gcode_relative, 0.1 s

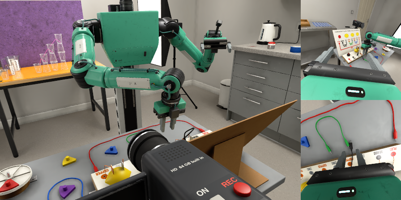R 659 -4 91, -20 -1 -98, -9 100 0, 32. L 475 323 339, 85 -49 -18, -50 -86 -2, 110. Camera 1319 -284 507, -88 28 -38, 32 95 -3

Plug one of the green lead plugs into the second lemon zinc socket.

T1 G91 G1 X-1.0 Y-2.7 Z0.0 A-0.1 B0.6 C4.2 S32.5
